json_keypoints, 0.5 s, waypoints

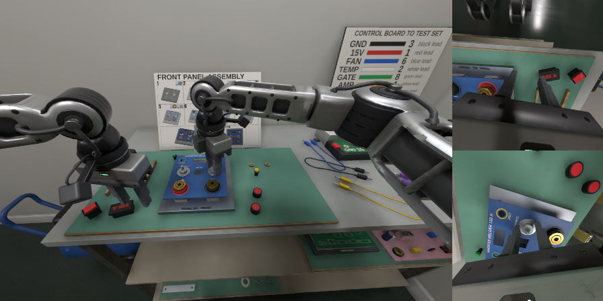R 448 18 75, 0 0 -100, -87 -50 0, 31. L 344 195 80, 0 0 -100, 16 99 0, 44. Base. Camera 127 -4 377, 80 -4 -60, -4 -100 0
{"right": {"points": [448.6, 17.8, 194.5, 470.2, 30.4, 74.5, 426.4, 5.2, 74.6]}, "left": {"points": [343.6, 195.1, 199.5, 348.7, 226.5, 79.5, 338.6, 163.6, 79.5]}, "base": [0.0, 0.0, 0.000]}

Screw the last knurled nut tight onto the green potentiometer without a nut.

{"right": {"points": [448.8, 18.4, 195.3, 447.3, 43.2, 75.2, 449.5, -7.3, 75.4]}, "left": {"points": [343.8, 195.0, 199.4, 348.9, 226.5, 79.4, 338.9, 163.6, 79.4]}, "base": [-0.4, -0.1, 0.000]}
